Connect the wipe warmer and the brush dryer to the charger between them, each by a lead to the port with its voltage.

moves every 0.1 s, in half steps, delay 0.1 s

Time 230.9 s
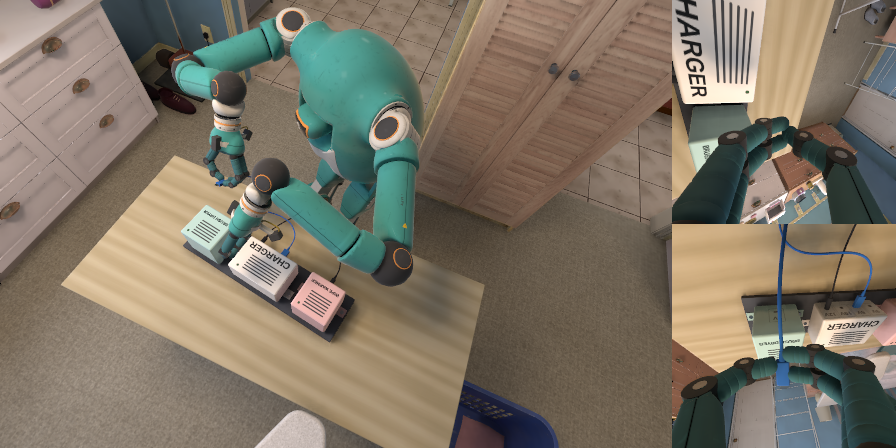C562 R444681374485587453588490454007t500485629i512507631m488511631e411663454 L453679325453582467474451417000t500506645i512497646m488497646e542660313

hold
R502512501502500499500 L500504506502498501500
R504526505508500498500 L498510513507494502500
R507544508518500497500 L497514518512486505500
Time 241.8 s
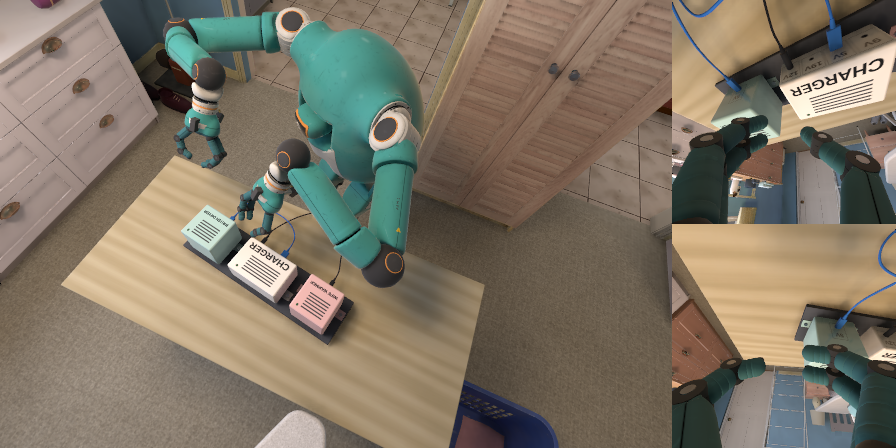C562 R422686393472585455592511463035t500473629i512525631m488526630e402656482 L464686348453584475549502413035t500527646i512475647m488475646e541666314

hold
hold
L500500500500498500500
hold
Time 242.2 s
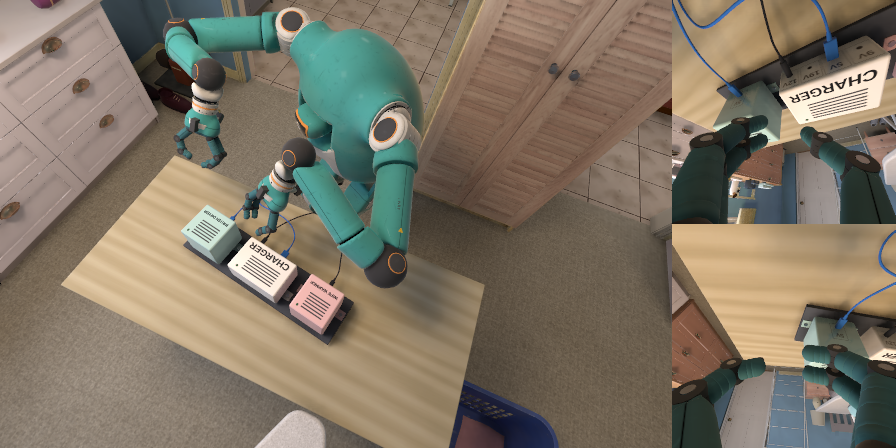C562 R422686393472585455592511463035t500473629i512525631m488526630e402656481 L465686348453585475549502413035t500527646i512475647m488475646e541666314

hold
hold
hold
hold
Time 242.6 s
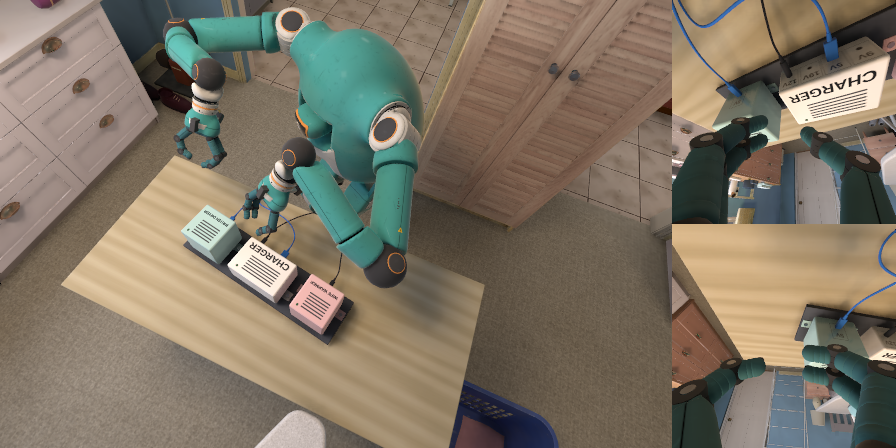C562 R422686393472585455592511463035t500473629i512525631m488526630e402656481 L465686348453585475550502413035t500527646i512475647m488475646e541666314

hold
hold
hold
hold
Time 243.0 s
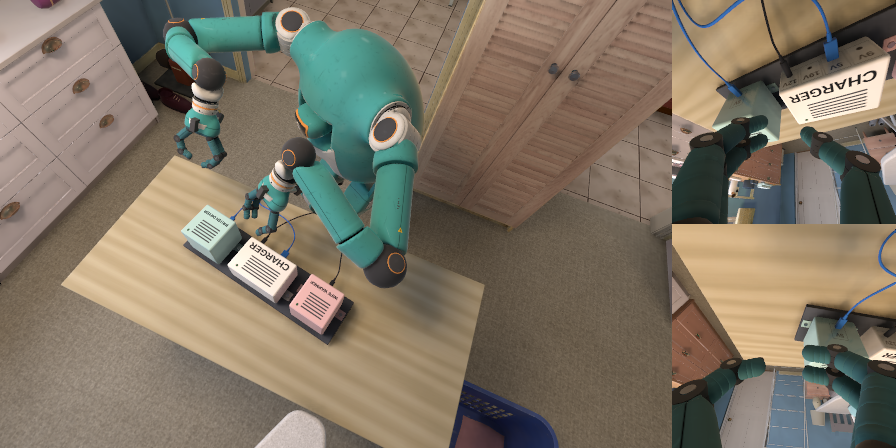C562 R422686393472585455592511463035t500473629i512525631m488526630e402656481 L465686348453585475550502413035t500527646i512475647m488475646e541666314

done
